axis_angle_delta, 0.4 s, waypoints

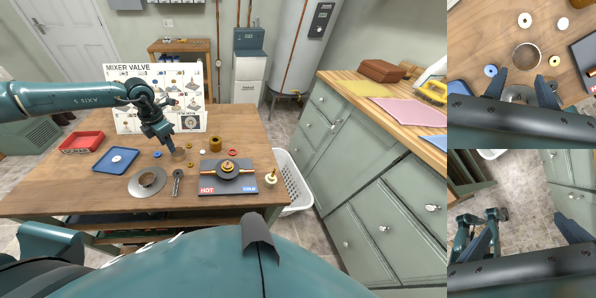R 311 -439 256, 0 0 -100, 0 -100 0, 110. L 466 282 83, 8 -6 -99, -54 -84 1, 49. Base. Head 10 46. Camera 109 14 470, 69 12 -72, 17 -99 0

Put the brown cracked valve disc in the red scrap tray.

right position: 0.0 0.0 0.0
left position: -2.7 -13.9 4.1; rotation: -0.52 -0.85 0.01 9.8
base: 0.0 0.0 0.0
